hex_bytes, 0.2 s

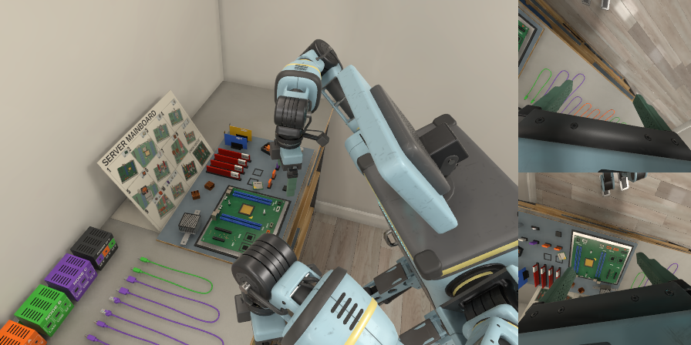R 75 679 696, -1 100 1, 15 1 -99, 110. L 10 648 269, 0 100 0, 18 0 -98, 110. Base. Camera 947, 0 69 72, 100 0 0

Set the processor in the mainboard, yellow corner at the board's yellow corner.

7DC78E7EF81B7D889A000800800800800800800000800800800
